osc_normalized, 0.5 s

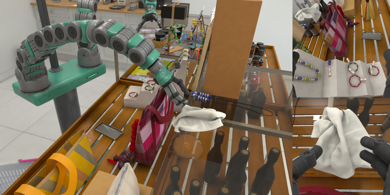R 973 -100 374, 69 24 -68, 33 -95 0, 57, tips 0 -38 145, 12 36 146, -12 36 146. L 499 312 467, 47 -76 -45, -88 -33 -35, 126, tips 0 75 145, 12 -74 147, -12 -74 147. Camera 1310 -810 850, -50 69 -53, 80 59 0

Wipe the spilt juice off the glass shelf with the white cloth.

[0.194, 0.072, -0.279, 0.000, 0.000, 0.001, 0.16, 0.000, 0.021, 0.000, 0.000, -0.021, 0.000, 0.000, -0.021, 0.000, -0.001, 0.001, 0.000, 0.000, 0.000, 0.001, -1.00, 0.000, 0.000, 0.000, 0.000, 0.000, 0.000, 0.000, 0.000, 0.000]
